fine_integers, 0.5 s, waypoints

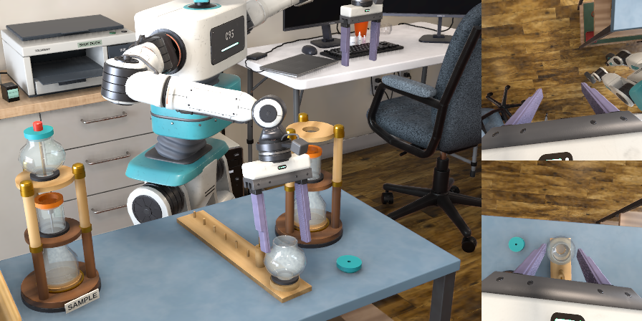R 514 -510 112, 20 -17 -97, -64 -77 0, 79. L 401 381 258, 0 1 -100, -54 -84 0, 100. Base. Camera 950 -1609 779, -40 83 -39, 90 43 -2
51414,-51014,11199,28483,-10284,3740,7949,40062,38055,25827,-30083,8885,79,9952,0,0,0

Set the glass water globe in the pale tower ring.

51382,-50998,11158,28546,-10162,3754,3949,40093,38015,25828,-30097,9012,4,9952,0,-2,-2
